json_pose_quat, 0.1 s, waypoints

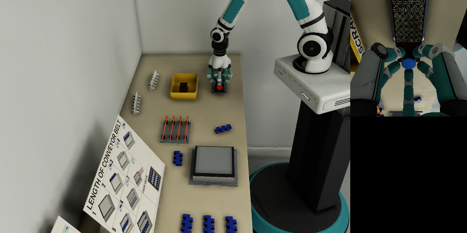R 335 -301 83, 0 0 -100, -20 98 0, 32, tips 0 -24 147, 23 -8 146, 14 20 147, -14 20 147, -23 -7 147. Base. Camera 942 1064 1056, -20 -75 -62, -95 31 -6
{"arm": {"position": [0.335, -0.301, 0.083], "rotation": [0.001, 0.102, -0.995, 0.000], "gripper": 0.032, "thumb": [0.000, -0.024, 0.147], "index": [0.023, -0.008, 0.146], "middle": [0.014, 0.020, 0.147], "ring": [-0.014, 0.020, 0.147], "little": [-0.023, -0.007, 0.147]}, "base": [0.000, 0.000, 0.000]}

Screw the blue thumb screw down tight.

{"arm": {"position": [0.336, -0.301, 0.083], "rotation": [0.001, 0.073, -0.997, -0.001], "gripper": 0.015, "thumb": [0.000, -0.016, 0.147], "index": [0.017, -0.005, 0.146], "middle": [0.010, 0.014, 0.147], "ring": [-0.010, 0.014, 0.147], "little": [-0.016, -0.005, 0.146]}}
